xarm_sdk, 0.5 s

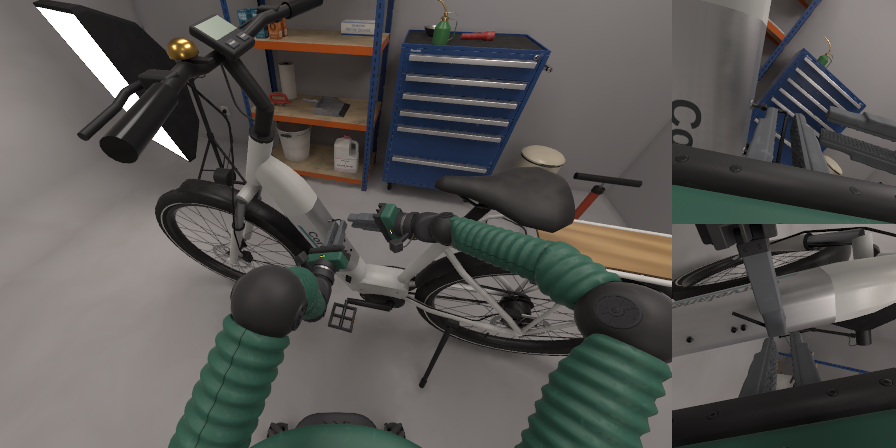R 666 -54 712, 52 75 -40, 1 46 89, 17. L 677 -9 681, 96 -26 11, -28 -85 45, 18. Base. Head 0 44. Camera 115 -1 1235, 72 0 -70, 0 -100 0
right.set_servo_cartesian([666.3, -54.2, 712.3, 114.2, 13.6, 151.4])
right.set_gripper_position(131)
left.set_servo_cartesian([677.1, -9.4, 681.3, 76.6, -62.7, 86.7])
left.set_gripper_position(140)
base.move(0.0, 0.0, 0.0)
head.move(0.1, 44.0)

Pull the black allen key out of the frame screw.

right.set_servo_cartesian([666.5, -54.3, 712.2, 114.2, 13.6, 151.4])
left.set_servo_cartesian([677.1, -11.0, 682.0, 76.7, -62.7, 86.6])
left.set_gripper_position(1)
base.move(-0.1, 0.0, 0.0)
head.move(0.0, 44.0)
